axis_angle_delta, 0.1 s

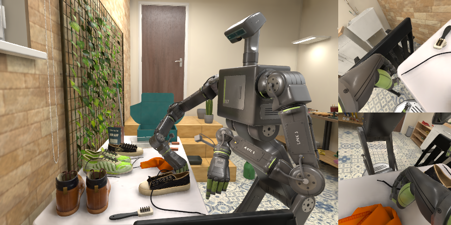R 270 -169 1, -27 -21 -94, -60 80 -1, 0, tips 18 36 106, 19 50 108, 6 44 63, -10 41 57, -21 40 52. L 293 168 73, 17 -9 -98, -50 -86 0, 6, tips 15 -32 124, 15 -61 125, 6 -44 74, -10 -40 66, -21 -39 59. Base. Camera 643 811 467, -29 -95 -13, -96 29 2

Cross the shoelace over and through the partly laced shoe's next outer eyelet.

right position: 0.0 0.0 1.0; gripper: 0.1; thumb: 0.0 0.3 -0.1; index: 0.1 -0.4 -0.2; middle: 0.0 0.0 0.1; ring: -0.1 0.1 -0.1; little: 0.0 0.0 0.0
left position: 0.0 0.0 0.0; thumb: 0.0 0.0 0.0; index: 0.0 -0.1 0.0; middle: 0.0 0.0 -0.1; ring: 0.0 0.0 -0.1; little: 0.0 0.0 0.0
base: 0.0 0.0 0.0
